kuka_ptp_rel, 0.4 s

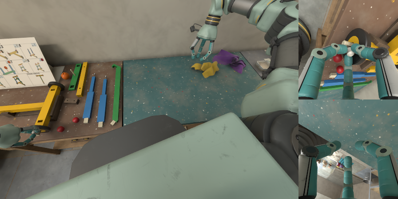R joints 102 60 -109 68 -107 120 -110, 471 -463 241, -25 23 -94, -27 -95 -16, 32, tips 0 -25 147, 21 12 147, -21 12 147. L joints 20 77 -37 105 -126 68 50, 436 465 77, 32 -11 -94, 68 72 15, 12, tips 0 15 146, 9 -5 144, -14 -8 146. Torso joints 388. Base. Camera 88 -25 647, 48 -19 -86, -37 -93 0

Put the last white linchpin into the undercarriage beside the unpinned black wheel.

R: GRIP(32.4)
L: PTP_REL {A1 0.17, A2 -0.61, A3 -0.24, A4 -0.63, A5 -0.52, A6 0.29, A7 -0.39}
L: GRIP(7.9)
